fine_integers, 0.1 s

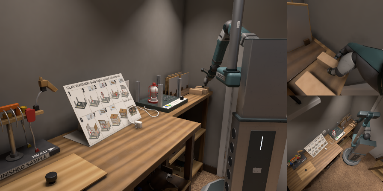R 649 159 32, 3 40 -92, 94 -32 -11, 20, tips 15 22 124, 15 71 126, 7 44 74. Base. Camera -1246 591 471, 96 5 -27, 6 -100 0
64941,15945,3219,-22936,-16079,-3670,2020,1526,2202,12426,1524,7053,12567,661,4390,7440,0,0,0

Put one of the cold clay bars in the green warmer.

64955,15950,3260,-22922,-16081,-3672,297,1628,3527,12173,1720,5480,12208,661,4390,7142,4,0,-4
